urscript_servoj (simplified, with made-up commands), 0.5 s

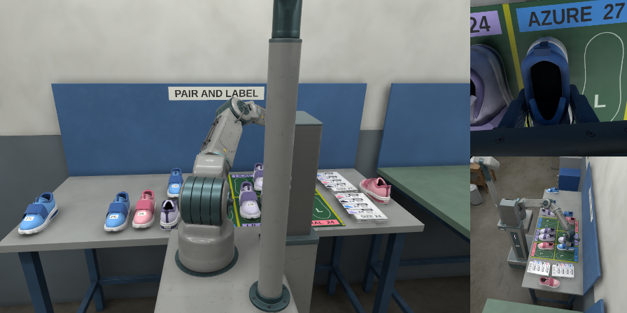R joints 101 65 -43 60 42 69 -51, -281 -577 56, 0 0 -100, -100 -1 0, 51. Torso joints 487. Base. Camera 48 647 585, -9 -94 -34, -100 9 1
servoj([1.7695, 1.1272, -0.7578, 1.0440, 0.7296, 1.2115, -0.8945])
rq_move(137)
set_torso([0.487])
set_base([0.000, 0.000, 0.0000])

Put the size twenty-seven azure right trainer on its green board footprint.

servoj([1.7648, 1.1631, -0.7679, 1.0502, 0.7638, 1.1865, -0.9097])
rq_move(107)
